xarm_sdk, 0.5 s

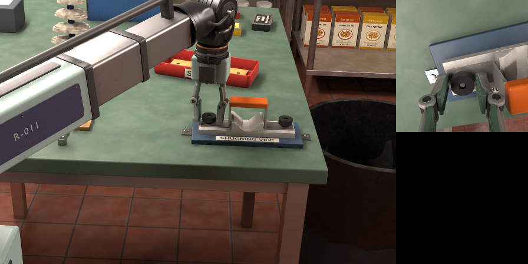R 573 -413 45, 0 0 -100, -18 -98 0, 35. Base. Camera -663 -397 653, 89 0 -46, 2 -100 4
arm.set_servo_cartesian([572.8, -412.8, 45.5, 179.8, -0.1, -10.4])
arm.set_gripper_position(313)
base.move(0.0, 0.0, 0.0)

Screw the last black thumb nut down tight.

arm.set_servo_cartesian([573.6, -413.4, 106.2, 179.8, -0.1, -10.5])
base.move(0.0, 0.1, 0.0)
